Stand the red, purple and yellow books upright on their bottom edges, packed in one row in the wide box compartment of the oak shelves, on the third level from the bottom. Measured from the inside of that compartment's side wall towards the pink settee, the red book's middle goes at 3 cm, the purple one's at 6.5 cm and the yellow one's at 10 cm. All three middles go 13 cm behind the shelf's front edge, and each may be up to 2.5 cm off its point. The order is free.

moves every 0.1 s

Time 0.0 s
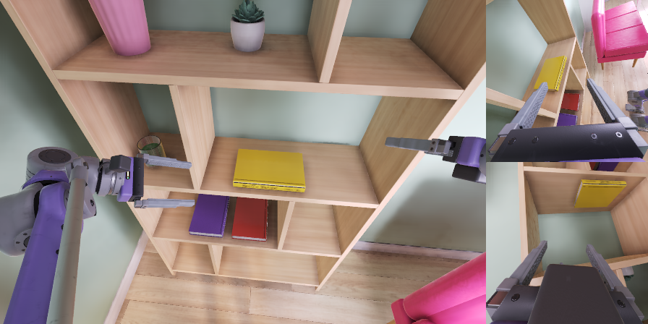C546 R580580342485559579403477499080e522560216 L469608339580551532516533407080e465558228 E506546

hold
R500502500 L500502500
R500505500e500505500 L500505500e500505500
R500510500e501510500 L500510499e500511499
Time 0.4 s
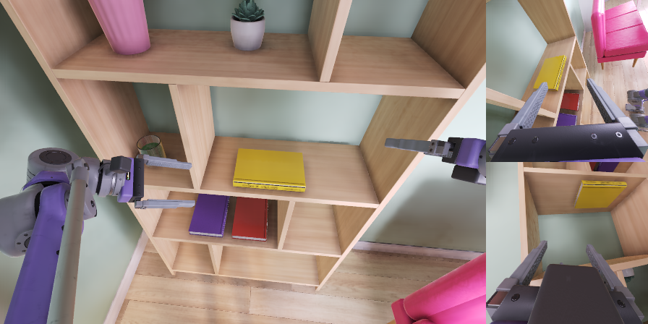C546 R580581342485559579403477499080e522559215 L469608339580551532516533407080e465557227 E506546

R500514499e501515500 L500514499e499516499
R500517498e501518500 L500517499e499519499
R500521500e501520499 L500521500e499521500
R500525501e501520499 L500525500e499521500
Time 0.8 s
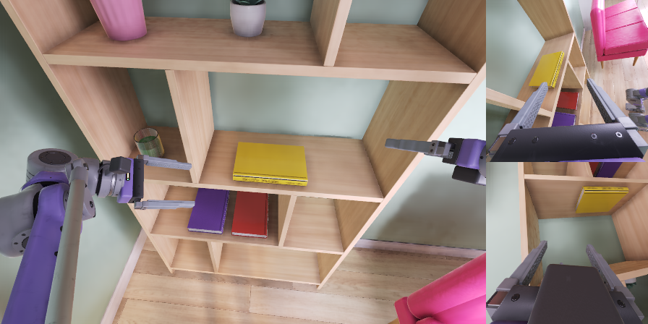C546 R580581341485559579403477499080e523558215 L469608339580551532516533407080e465556227 E506546

R500524501e501519499 L500524500e499520501
R500522500e501519500 L500522501e499519501
R500520500e501519500 L500520501e499519501
R500519500e501519501 L500519500e500519500
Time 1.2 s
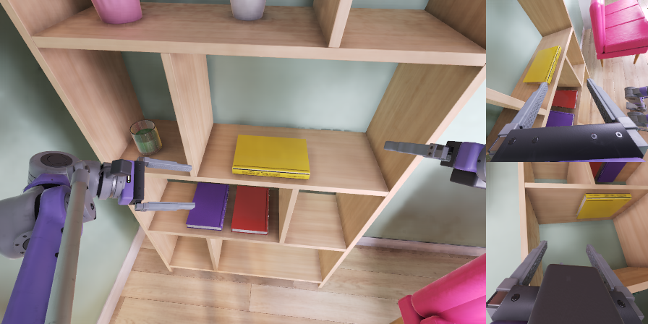C546 R580582341485559579403477499080e523558214 L469609338580551532516533407080e464556227 E506546

R500519501e501519501 L500519500e500519500
R500521501e500519501 L500520500e500519501
R500520500e500519501 L500520501e500519501
R500519500e499519501 L500519501e500519501
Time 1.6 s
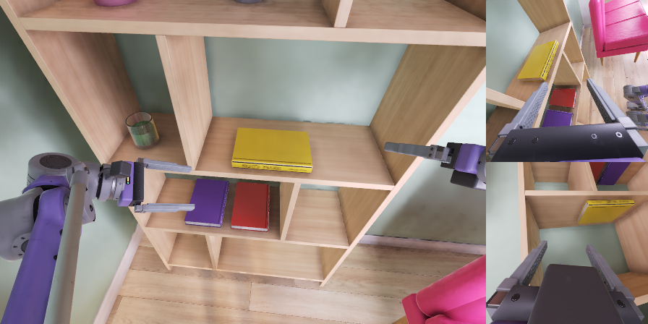C546 R580582340485559579403477499080e523558214 L469610338580551532516533407080e464556227 E506546

R500521500e499519502 L500521501e501520501
R500521501e499520502 L500521500e501520501
R500519501e499521503 L500520500e502521501
R500520500e499522503 L500520500e502522501
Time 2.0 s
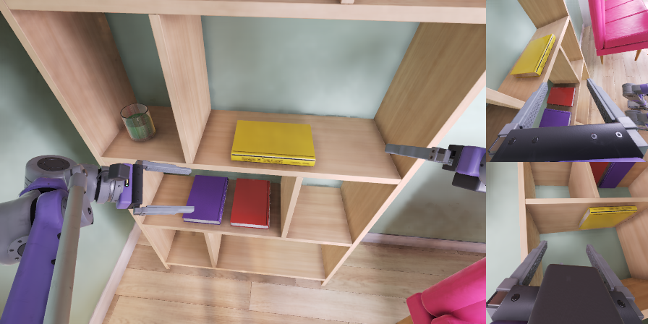C546 R580582339485559579403477499080e522557213 L469610336580551532516533407080e465556225 E506546

R500522500e498522503 L500522501e502522502
R500520500e498522504 L500520501e502522502
R500520501e498522504 L500520500e503522502
R500520501e498523505 L500520500e503523502
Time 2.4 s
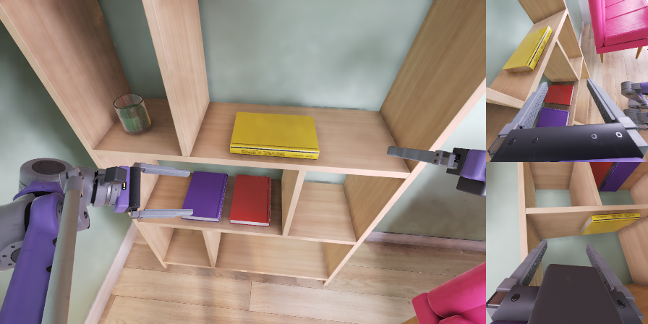C546 R580582337485559579403477499080e521558211 L469609334580551532516533407080e465556223 E506546

R500521500e497524505 L500521500e503523502
R500521500e496524505 L500521500e504523502
R500520500e497523505 L500520500e504523502
R500519500e496523506 L500519500e504523502
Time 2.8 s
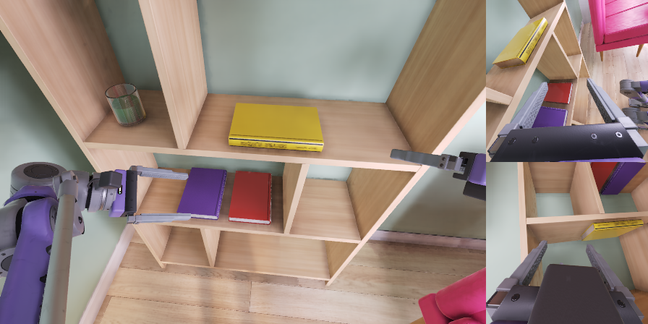C546 R579581334485559579403477499080e519559211 L468608331580551532516533407080e467557221 E506546

R500519499e496523505 L500519500e504523502
R500518499e496522505 L500518499e504522501
R500515499e497520505 L500515499e504520501
R500511500e498516504 L500511500e503516501
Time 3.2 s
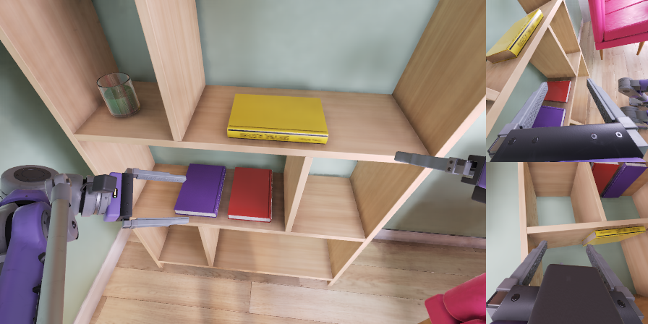C546 R579579330485559579403477499080e517558210 L468606327580551532516533407080e468556218 E506546

R500507500e499509502 L500507500e502509501
hold
hold
R500501500
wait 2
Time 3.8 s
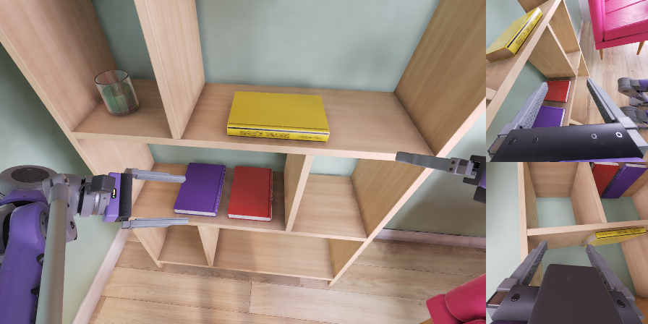C546 R579579330485559579403477499080e516559210 L468606327580551532516533407080e469557218 E506546

R497505501501498498484
R492511502503496496500
R485519504505494492500
R479525506506492489500
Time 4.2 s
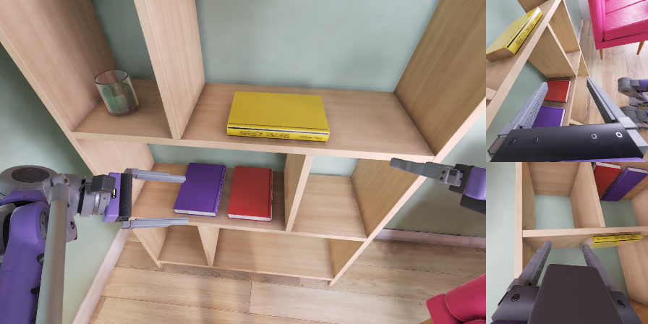C546 R576583331485557581402483493064e515560206 L468606327580551532516533407080e469557218 E506546

R476529507507490487500
R475531507508489486500
R474532506508489486500
R473532505508489487500
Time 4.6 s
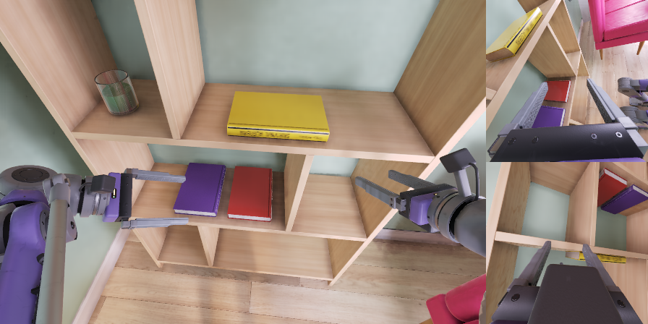C546 R566595334483551584402502479064e517561196 L468606327580551532516533407080e469557218 E506546

R473531506508490487500
R472531506507490486500
R472531505507490486500
R471530505508489486500
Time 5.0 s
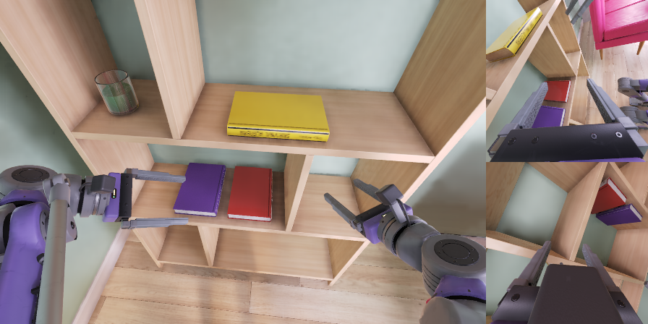C546 R552610336479544587411528465064e523561189 L468606327580551532516533407080e469557218 E506546

R471529505508489486500
R470529505507490486500
R470529506507490486500
R469528506508490486500
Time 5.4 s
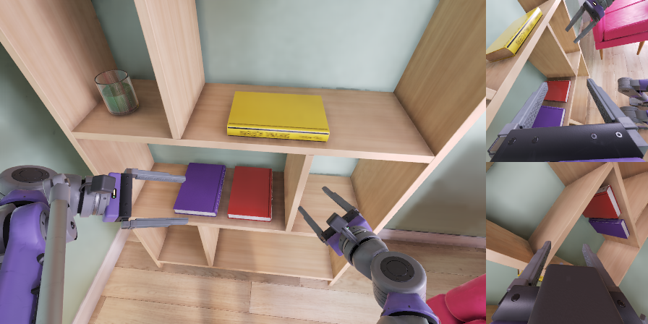C546 R539623339474539589426551456064e533560190 L468606327580551532516533407080e469557218 E506546

R470527508508490486500
R470527510507491485500
R471526515507491485500
R471525519507491485500
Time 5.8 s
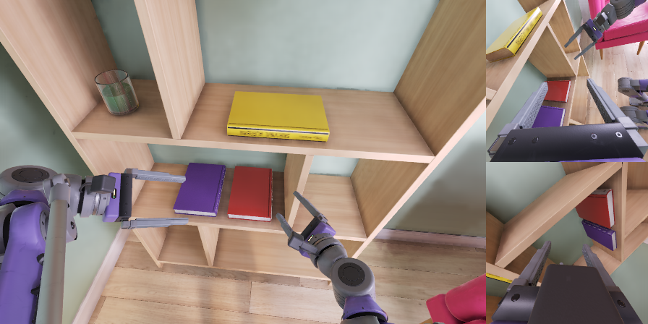C546 R526635344470534589446571455064e541556203 L468606327580551532516533407080e469557218 E506546

R473525525507492485500
R475525530507493484500
R476526535507493484500
R478527539506494484500
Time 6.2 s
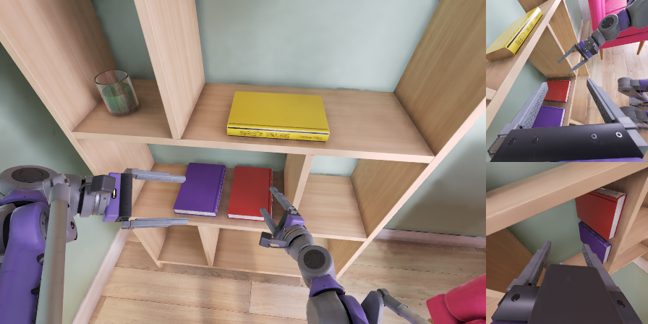C546 R515646356468531590469586459064e543557229 L468606327580551532516533407080e469557218 E506546

R482528542506495484500
R485528544506495484500
R489528546505495485500
R494528547504495486500
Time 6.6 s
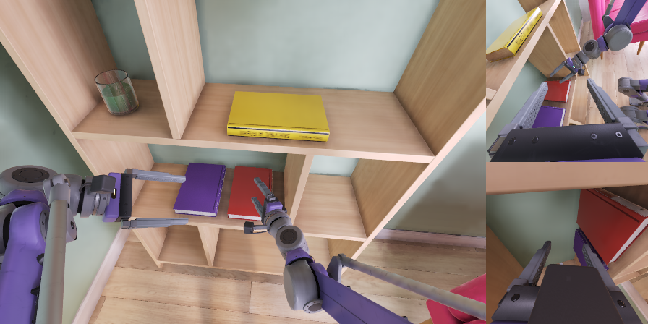C546 R508657373468530590491594466064e540566255 L468606327580551532516533407080e469557218 E506546

R497527544503496488500
R498526539503497490500
R498524529502498493500
R497520518
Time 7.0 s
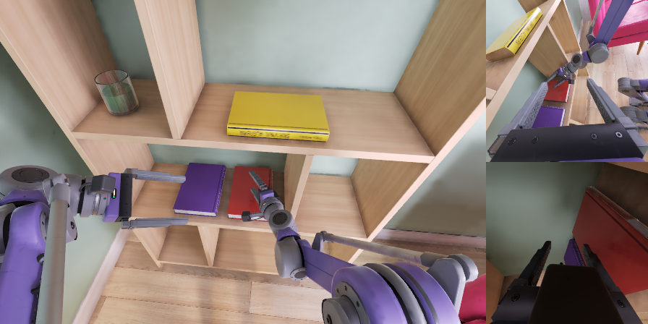C546 R506670392468531590510595471064e538577271 L468606327580551532516533407080e469557218 E506546

R498514509
R499508504
hold
hold
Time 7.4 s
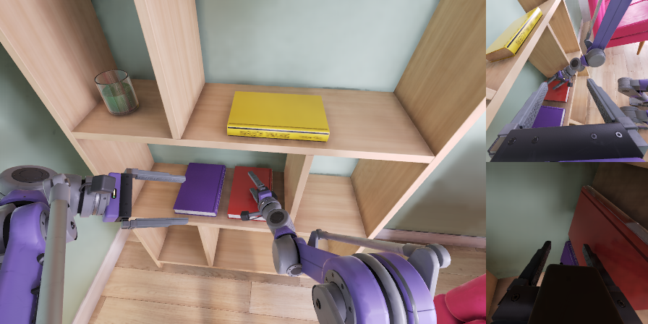C546 R506674395468531590510595471064e537581274 L468606327580551532516533407080e469557218 E506546

hold
R500501500
R500504500
R500505500
R500506500
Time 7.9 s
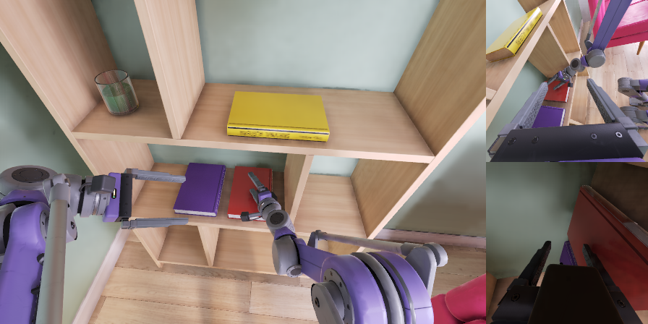C546 R506675395468531590510595471064e537582275 L468606327580551532516533407080e469557218 E506546

R500506500
R500505500
R500499500
hold
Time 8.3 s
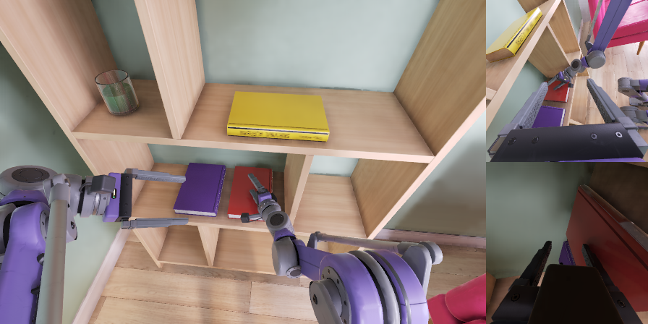C546 R506676395468530590510595471064e537582276 L468606327580551532516533407080e469557218 E506546

hold
hold
hold
hold
R500501500
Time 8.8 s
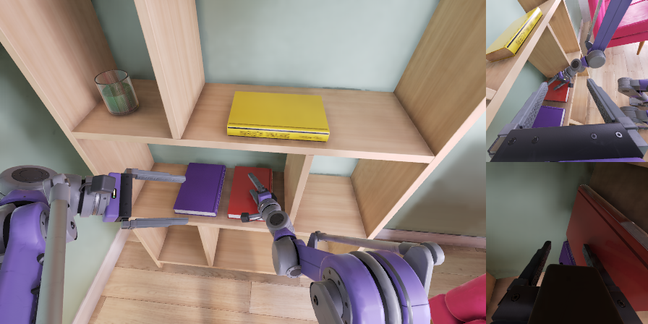C546 R506676395468531590510595471064e537582276 L468606327580551532516533407080e469557218 E506546

R500504500
R500507497
R499507491
R498505483
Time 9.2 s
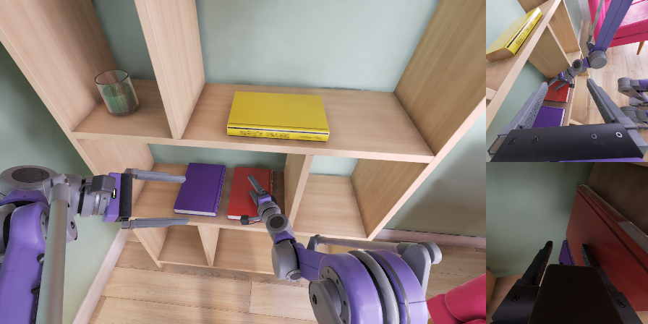C546 R505677394469530590510596472058e537583276 L468606327580551532516533407080e469557218 E506546

R498504477
R498505474
R497505471
R497505469
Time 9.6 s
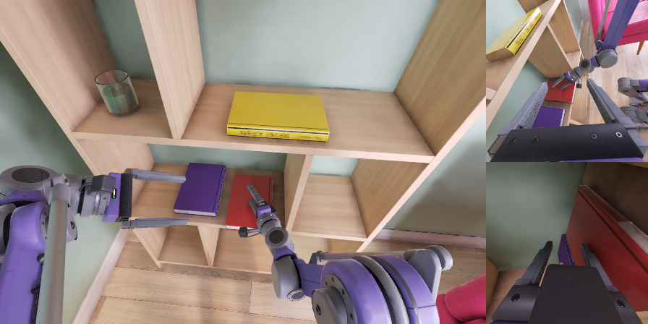C546 R504677382469529591510596473059e536580273 L468606327580551532516533407080e469557218 E506546

R497504468
R497504469
R497505471
R497505473
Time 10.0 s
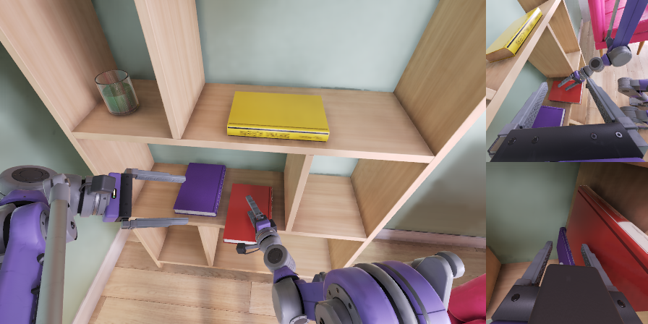C546 R503677370469529591510596473058e536577270 L468606327580551532516533407080e469557218 E506546

R498504476
R499504482
R500505491
hold
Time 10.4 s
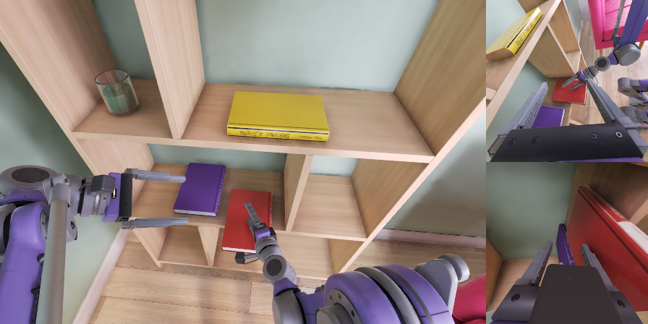C546 R502676364469529591510596473059e535575268 L468606327580551532516533407080e469557218 E506546

R501504498
hold
R502502497498498500500
R506496494500495501500
R511491490502493502500
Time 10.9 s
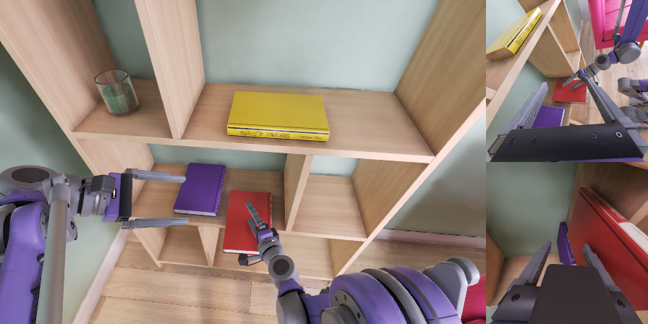C546 R503676363466528590510596474064e536575267 L468606327580551532516533407080e469557218 E506546

R518491486503489503500
R523494481504486504500
R526498478505484504500
R525500477506484504500
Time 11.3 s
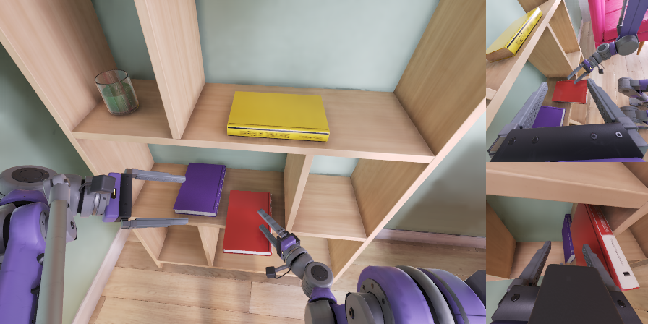C546 R514673354446519582509598483064e544575268 L468606327580551532516533407080e469557218 E506546

R525501477505484505500
R525502478505484505500
R523508480505484504500
R518516484505483504500
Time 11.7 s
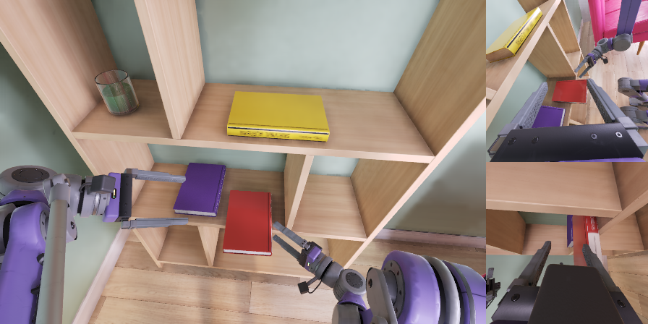C546 R524675344427509568505600492064e556583275 L468606327580551532516533407080e469557218 E506546

R510529491505483505500
R502538498505485504500
R491534505504488503500
R481523510502491502500
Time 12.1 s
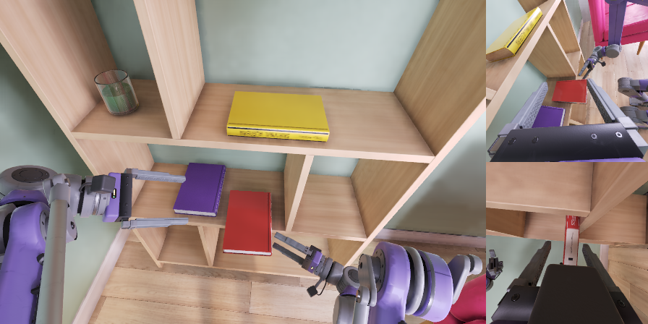C546 R523689344415500552500600500064e563602286 L468606327580551532516533407080e469557218 E506546

R475511513
R472504515500498500500
R473501516
R476500515
